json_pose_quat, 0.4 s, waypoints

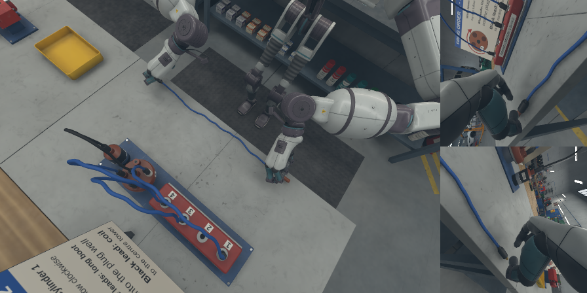R 707 -284 42, 1 -59 -81, 100 2 0, 13, tips 24 34 134, 26 82 135, 9 54 93. L 704 358 40, 0 60 -80, -100 0 0, 15, tips 24 -33 133, 26 -83 135, 9 -54 92. Base. Camera 994 231 719, -31 -16 -94, -64 77 8
{"right": {"position": [0.707, -0.284, 0.042], "rotation": [0.221, 0.664, 0.680, -0.219], "gripper": 0.013, "thumb": [0.024, 0.034, 0.134], "index": [0.026, 0.082, 0.135], "middle": [0.009, 0.054, 0.093]}, "left": {"position": [0.704, 0.358, 0.040], "rotation": [0.223, -0.671, 0.672, 0.221], "gripper": 0.015, "thumb": [0.024, -0.033, 0.133], "index": [0.026, -0.083, 0.135], "middle": [0.009, -0.054, 0.092]}, "base": [0.000, 0.000, 0.000]}

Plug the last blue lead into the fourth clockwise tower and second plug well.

{"right": {"position": [0.706, -0.284, 0.000], "rotation": [0.222, 0.662, 0.682, -0.218]}, "left": {"position": [0.704, 0.359, -0.002], "rotation": [0.220, -0.678, 0.665, 0.223], "gripper": 0.016, "thumb": [0.024, -0.033, 0.134], "index": [0.026, -0.084, 0.135], "middle": [0.009, -0.055, 0.093]}}
